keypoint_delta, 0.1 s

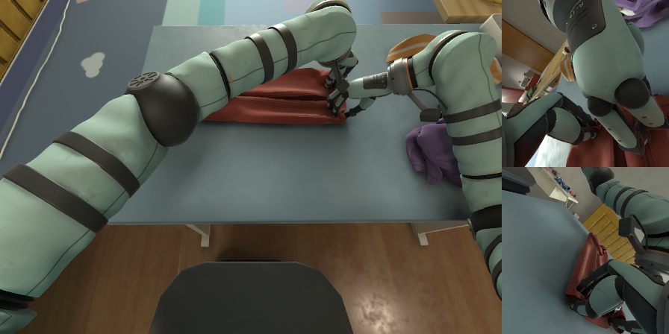R 201 417 317, -18 98 5, -97 -18 17, 15, tips 13 22 105, 18 47 106, 4 52 106. L 196 418 406, -8 99 10, -83 -1 -55, 0, tips 12 -30 105, 18 -42 105, 2 -41 106. Base. Head 0 50. Camera 1213, 0 92 40, 100 0 0

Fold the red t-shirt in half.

R497503499491497504512502500t500506500i500493499m500494500 L500503501500500499500500499t505467483i497519490m503512492 E500499
